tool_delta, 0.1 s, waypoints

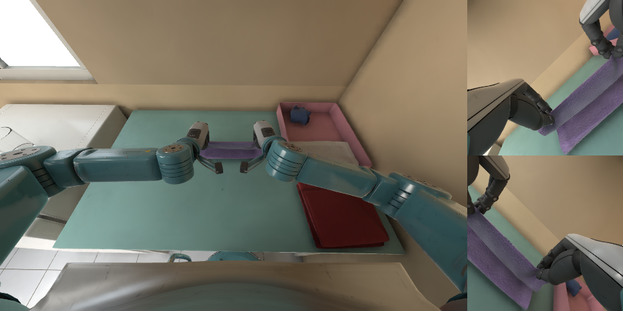R 80 413 351, -3 91 40, -8 -40 91, 0, tips 13 39 125, 19 52 126, 4 51 126. L -95 414 348, 2 92 40, -5 40 -91, 0, tips 14 -37 125, 19 -52 126, 4 -52 127. Base. Head 0 55. Camera 1333, 0 82 57, 100 0 0

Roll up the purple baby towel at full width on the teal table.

R504448531503500500500t504522492i500485493m501492496 L502553531498500500500t504478491i501514494m501510494 B500500501 E498498
